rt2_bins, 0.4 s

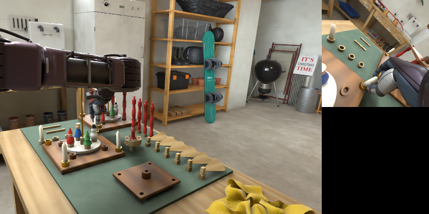R 589 -22 90, 0 -1 -100, 51 86 -1, 13, tips 13 21 104, 13 57 105, 5 37 62, -8 34 55, -18 33 50. Base. Camera -209 -584 422, 91 32 -26, 34 -94 6

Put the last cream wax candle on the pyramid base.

0 121 153 168 124 123 122 209 128 128 128 128 128 128 128 128 128 128 128 128 128 128 128 128 128 128
